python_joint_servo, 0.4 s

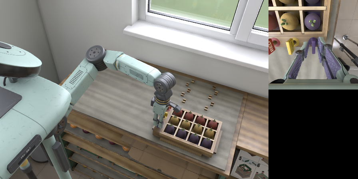R joints 3 110 82 100 68 94 -14, 501 -403 81, 0 1 -100, -100 1 0, 25. Torso joints 562. Base. Camera -210 -618 1014, 64 31 -70, 44 -90 0
arm.servo_j([0.046, 1.924, 1.435, 1.742, 1.192, 1.645, -0.247])
arm.gripper.move(0.025)
torso.move(0.562)
base.move(0.000, 0.000, 0.000)

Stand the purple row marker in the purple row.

arm.servo_j([0.048, 1.937, 1.422, 1.726, 1.179, 1.660, -0.240])
arm.gripper.move(0.030)
